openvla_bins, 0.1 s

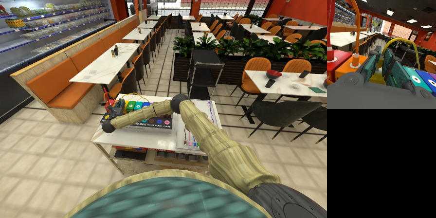R -327 -53 901, 11 -72 69, 99 8 -7, 14. Base. Head -11 46. Camera 1688, 0 -70 -72

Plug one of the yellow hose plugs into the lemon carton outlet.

128 130 130 128 128 128 1 128 128 128 128 128
